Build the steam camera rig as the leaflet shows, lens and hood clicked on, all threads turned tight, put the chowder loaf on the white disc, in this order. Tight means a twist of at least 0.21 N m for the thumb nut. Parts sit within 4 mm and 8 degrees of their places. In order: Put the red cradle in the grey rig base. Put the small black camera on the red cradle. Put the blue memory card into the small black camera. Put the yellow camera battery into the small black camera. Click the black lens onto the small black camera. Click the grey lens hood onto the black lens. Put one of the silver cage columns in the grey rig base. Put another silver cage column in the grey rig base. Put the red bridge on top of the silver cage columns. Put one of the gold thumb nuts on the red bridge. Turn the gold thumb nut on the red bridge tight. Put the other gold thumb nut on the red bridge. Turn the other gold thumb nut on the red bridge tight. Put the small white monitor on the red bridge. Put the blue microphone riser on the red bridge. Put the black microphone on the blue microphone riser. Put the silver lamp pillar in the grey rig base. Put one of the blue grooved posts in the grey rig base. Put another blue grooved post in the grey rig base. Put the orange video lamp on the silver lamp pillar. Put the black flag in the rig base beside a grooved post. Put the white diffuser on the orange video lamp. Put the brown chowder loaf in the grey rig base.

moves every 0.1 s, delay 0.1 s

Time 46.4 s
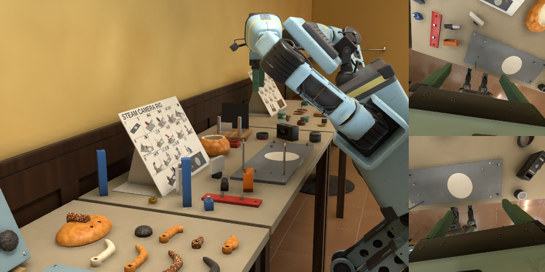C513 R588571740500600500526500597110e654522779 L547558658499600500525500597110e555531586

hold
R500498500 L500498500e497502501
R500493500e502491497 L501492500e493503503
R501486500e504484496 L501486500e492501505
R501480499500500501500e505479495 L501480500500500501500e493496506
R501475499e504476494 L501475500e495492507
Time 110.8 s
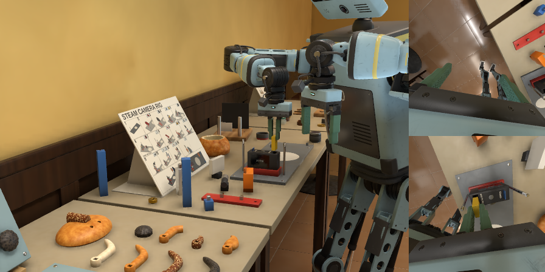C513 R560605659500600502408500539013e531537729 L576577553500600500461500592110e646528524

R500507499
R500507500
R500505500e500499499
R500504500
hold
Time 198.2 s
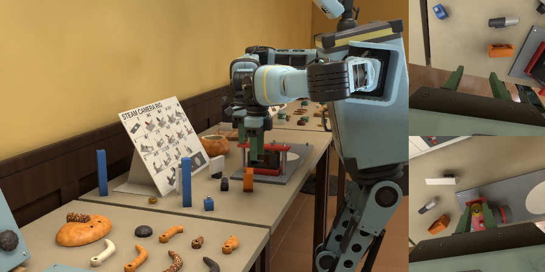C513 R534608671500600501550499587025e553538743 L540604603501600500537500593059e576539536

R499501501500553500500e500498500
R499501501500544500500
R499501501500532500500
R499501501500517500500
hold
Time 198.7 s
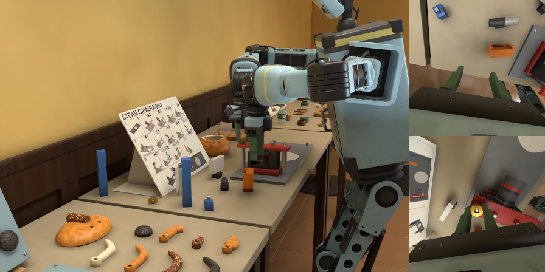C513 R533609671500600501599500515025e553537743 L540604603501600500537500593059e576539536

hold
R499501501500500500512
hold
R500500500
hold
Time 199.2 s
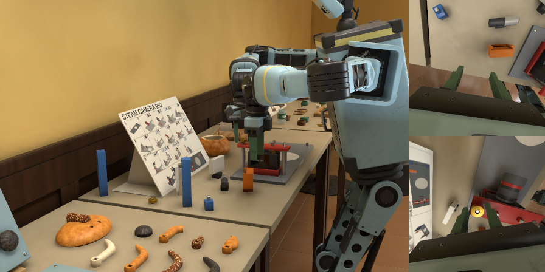C513 R533609671500600501599500513037e553538743 L539604603501600500537500593059e576539536

R501500500500498500500
R500500500500488500500
R500500500500476500500
R500500500500461500500e500499499
R500500500500450500500
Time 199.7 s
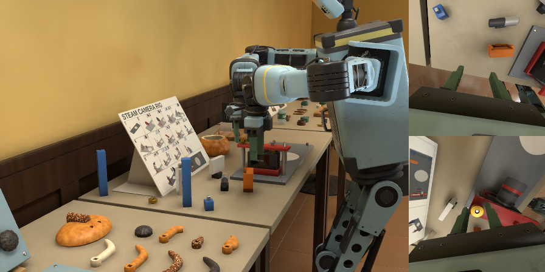C513 R533609671500600501592499538037e553538743 L540604603501600500537500593059e576539536

R500500500500445500500
R500500500500444500500e500501500
R500500500500444500500
R500500500500444500500
R500501500500445500500e499500500
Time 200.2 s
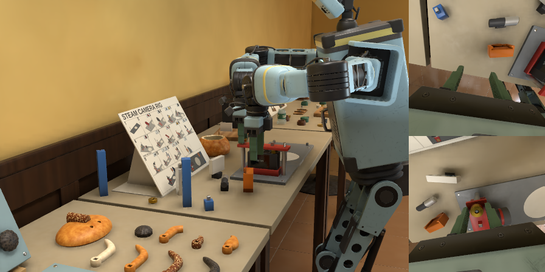C513 R533609671500600501514499599037e553539744 L540604603501600500537500593059e576539536

R500500500500445500500
R500500500500444500500
R500499500500444500500e501500499
R500500500500445500500
R500500500500444500500
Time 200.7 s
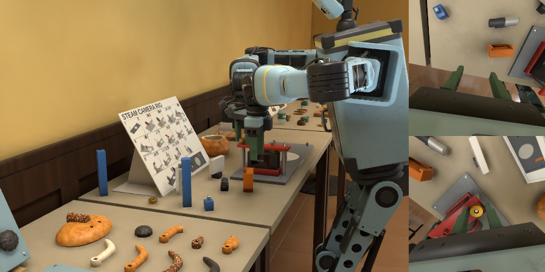C513 R533608671500600501421500561037e553539744 L539603603500600500537500593059e576539536

R500502500500444500500e499501500
R499500500500444500500
R500499500500444500500
R500499500500444500500e500499500
R500500500500444500500
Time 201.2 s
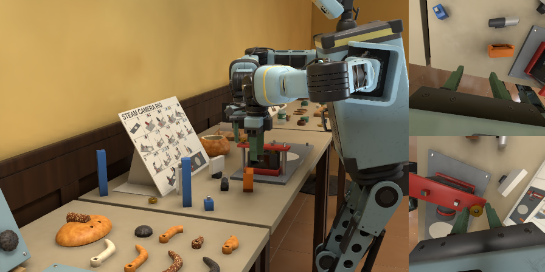C513 R533609671501600501408501461037e553540744 L540604603501600500537500593059e576539536

R500500500500444500500
R500500500500445500500e500500500
R500500500500444500500
R500500500500444500500
R500501500500444500500e500499500
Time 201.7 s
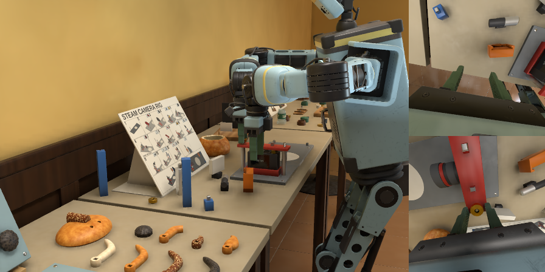C513 R533609671501600501479501402037e553540743 L540604603501600500537500593059e576539536

R500500500499444500500
R500500500499446500500
R500500500500456500500
R500500500500469500463e500498499
R500500500500483500500
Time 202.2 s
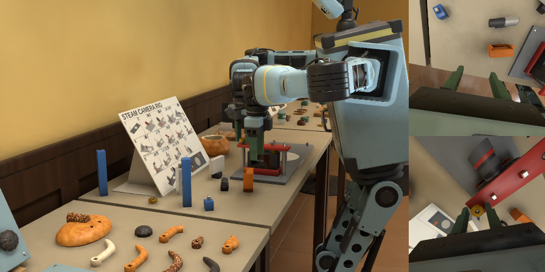C513 R533609671501600501574500432037e553540744 L540604603501600500537500593059e576539536

hold
hold
R499500500500503500500
R499500500500512500500
R499500500500524501500
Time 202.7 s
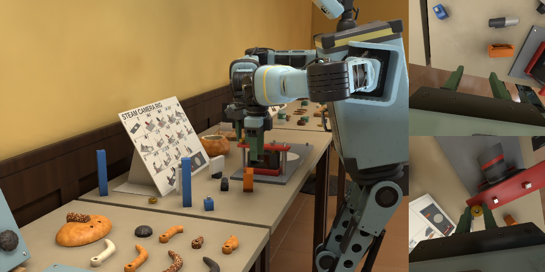C513 R533609671501600501578500437025e553540744 L540604603501600500537500593059e576539536

R499500501500539500500
R499500501500551500500e500498500
R499500501501555500500
R499500500501556500500
R499500500500556500500e500498499
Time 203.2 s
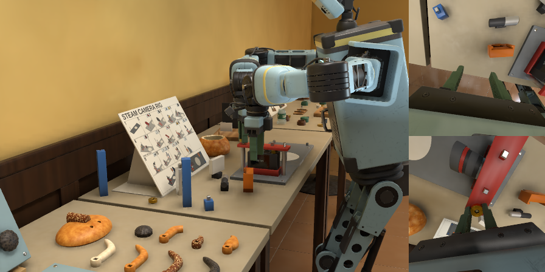C513 R533609671501600501516501401025e553540744 L540604603500600500537500593059e576539536

R499500500500556500500
R499500501501556500500
R499500501501556500500e500498499
R499500501501556500500
R499500500501556500500
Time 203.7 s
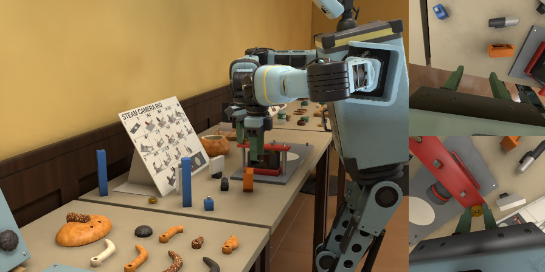C513 R533609671500600501415501447025e553540744 L540604603500600500537500593059e576539536

R499500500501556500500e500498499
R499500500500556500500
R499500500500556500500
R499500501500556500500e500498499
R499500500500556500500
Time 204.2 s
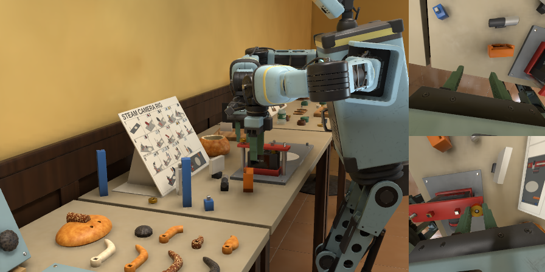C513 R533609671500600501408500538025e553540744 L540604603501600500537500593059e576539536

R499500500500556500500
R499500500500556500500e499498499
R499500500500556500500
R499500500500556500500
R499500500500555500500e500497500
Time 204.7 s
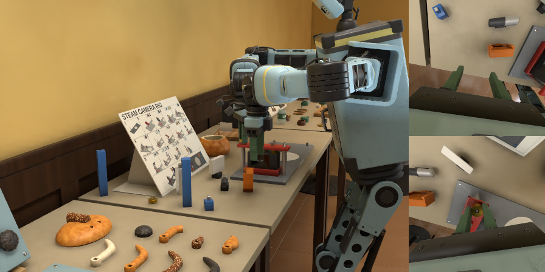C513 R533609671500600501499499600025e553539743 L540604603501600500537500593059e576539536

R499500500500556500500
R499500500500556500500
R499500500500556500500e501498500
R499500500500554500500
R499500500500544500500
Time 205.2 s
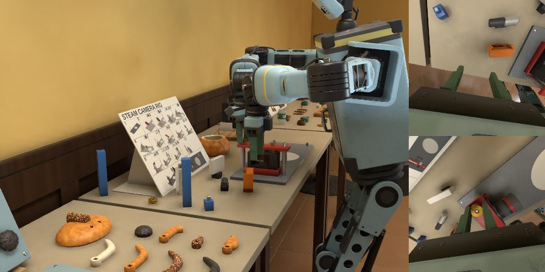C513 R533609671500600501586499551025e553538743 L540603603500600500537500593059e576539536

R499500500500532500500
R499500501500517500500e500497500
hold
R499500500500501500500
hold
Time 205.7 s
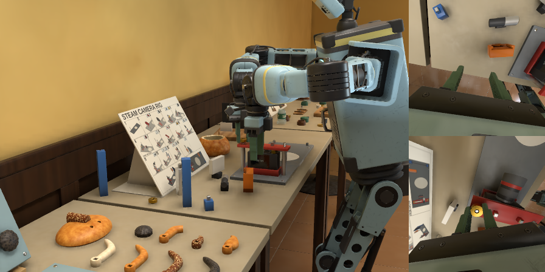C513 R533609671500600501599499514025e553538743 L540604603501600500537500593059e576539536

hold
R499500500500499500512
hold
hold
R501500500
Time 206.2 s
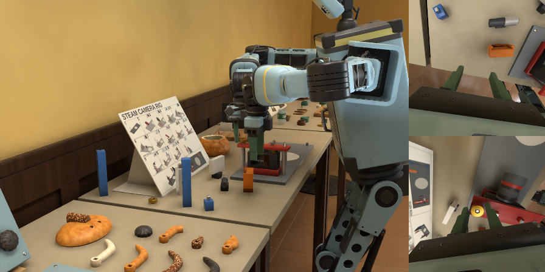C513 R533609671500600501599500513037e553538743 L539604603501600500537500593059e576539536

R501500500500498500500
R500500500500488500500
R500500500500476500500
R500500500500461500500
R501500500500450500500e500500500
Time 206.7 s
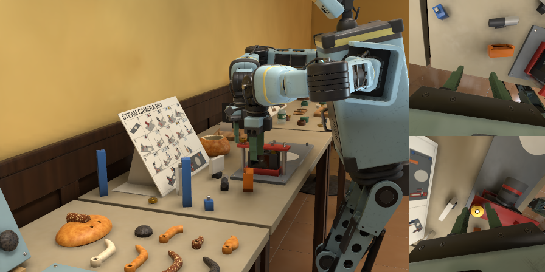C513 R533609671500600501592499538037e553538743 L540604603501600500537500593059e576539536

R500501500500446500500
R500500500500444500500
R500500500500444500500e500500500
R500500500500444500500
R500500500500444500500
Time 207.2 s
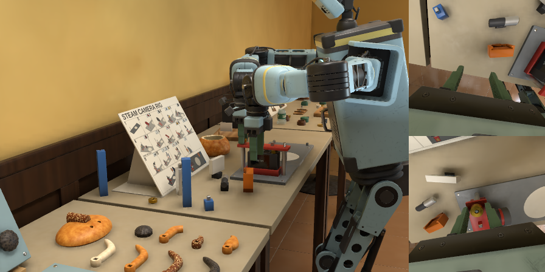C513 R533609671500600501524499597037e553539743 L540604603501600500537500593059e576539536

R500501500500444499500e500500500
R500500500500445500500
R500499500500445500500
R500500500500444500500e500501500
R499500500500444500500
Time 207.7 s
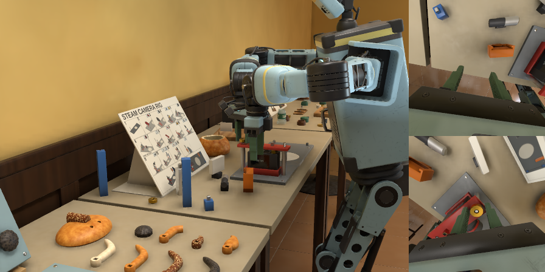C513 R533609671500600501428500569037e553539744 L540604603501600500537500593059e576539536

R500500500500444500500
R500500500500445500500e500500500
R500500500500445500500
R500500500500444500500
R500500500500444500500e500499500
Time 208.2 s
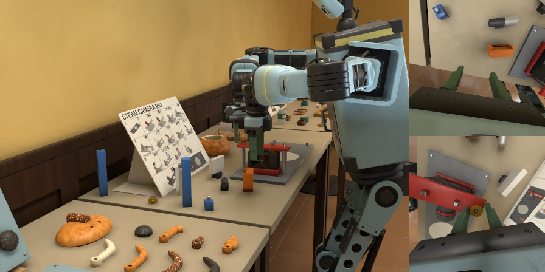C513 R533609671501600501408501461037e553540744 L540604603501600500537500593059e576539536

R500500500500444500500
R500500500500444500500
R500500500500444500500e500499500
R500500500500444500500
R500500500500444500500
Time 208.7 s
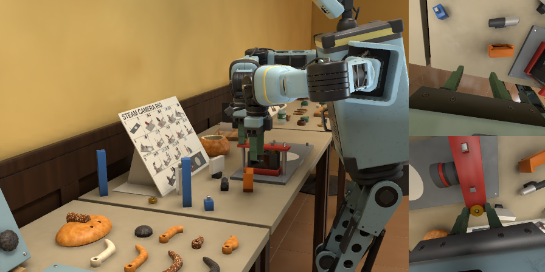C513 R533609671501600501479501402037e553540743 L540604603501600500537500593059e576539536

R500500500499445500500e500500501
R500500500499447500500
R500500500500456500500
R500500500500468500463
R500500500500483500500
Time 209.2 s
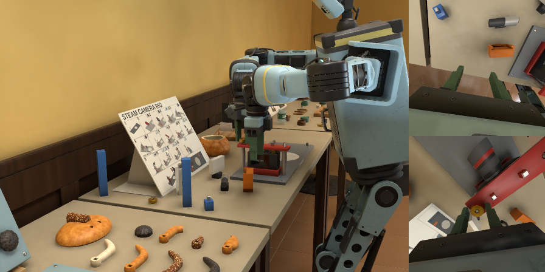C513 R533609671500600501569500428037e553540744 L540604603501600500537500593059e576539536

hold
hold
R500500501500502500500
R500500501500512500500
R500500501500524500500e500497499
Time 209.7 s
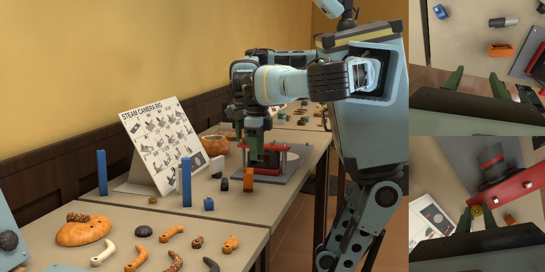C513 R533609671500600501578500437025e553541744 L540604603501600500537500593059e576539536

R500500501500539500500 L500500500
R500500501500550500500
R500500501501555500500e499498499
R500500501501556500500
R500500501500556500500
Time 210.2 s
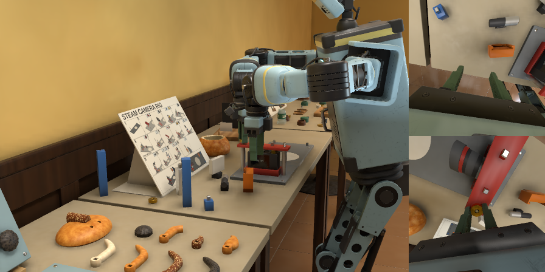C513 R533609671500600501515501401025e553540744 L540604603501600500537500593059e576539536

R500500500500556500500e500498499
R500500500501556500500
R500500500500555500500
R500500500500555500500e500499500
R500500500500556500500
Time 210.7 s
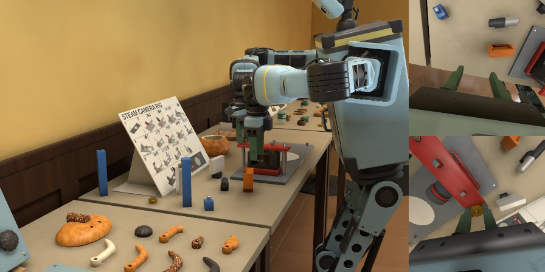C513 R533609671500600501422500438025e553540744 L540604603501600500537500593059e576539536

R500500500500556500500
R499500500500556500500e500498499
R499500500500556500500
R499500500500556500500
R499500500500556500500e500499499
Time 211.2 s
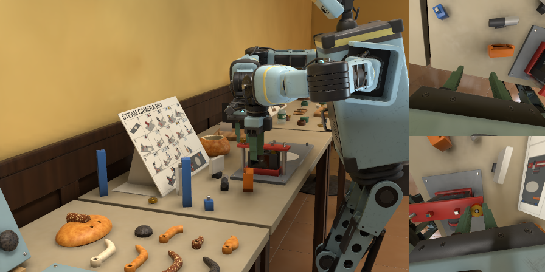C513 R534609671500600501412500547025e553540744 L540604603500600500537500593059e576539536

R499500500500556500500
R499500500500556500500e500498500
R499500500500556500500
R499500500500556500500e500498500
R499500500500556500500
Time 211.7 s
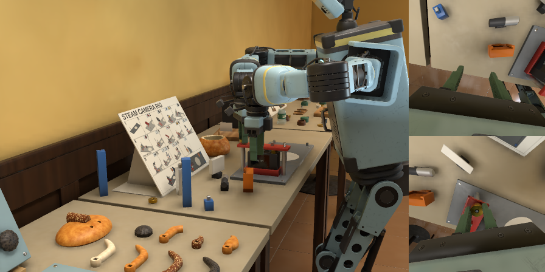C513 R534609671500600501498499600025e553539743 L540604603501600500537500593059e576539536

R499500500500556500500
R499500501500556500500e500498500
R499501501500556500500
R499501501500554500500
R499500501500544500500e500498499
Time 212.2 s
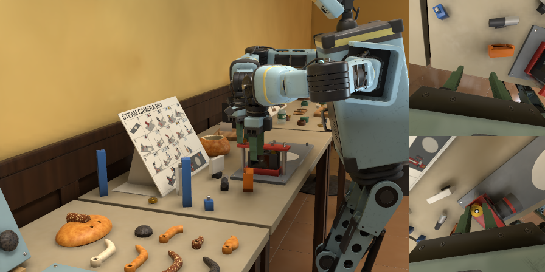C513 R534609671500600501586499551025e553539743 L540604603500600500537500593059e576539536

R499500501500532500500
R499500501500517500500
hold
hold
R499500501500500500512
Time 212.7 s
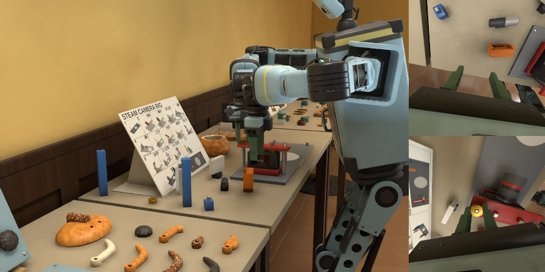C513 R533609671500600501599500514025e553538743 L540604603501600500537500593059e576539536

hold
hold
hold
R501500500500498500500
R501500500500488500500
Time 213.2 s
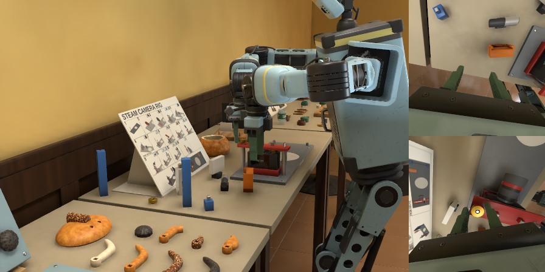C513 R533609671500600501599500514037e553538743 L540604603501600500537500593059e576539536

R500500500500476500500
R500501500500461500500e500499499
R500501500500450500500
R500500500500445500500
R500500500500444500500
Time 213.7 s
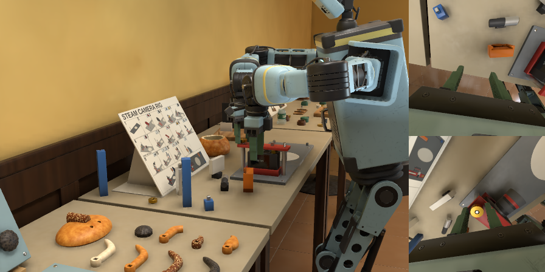C513 R533609671500600501569499572037e553539743 L540604603501600500537500593059e576539536

R500500500500444500500e499499499
R500500500500444500500
R500500500500445500500
R500499500500445500500e500500499
R500500500500444500500
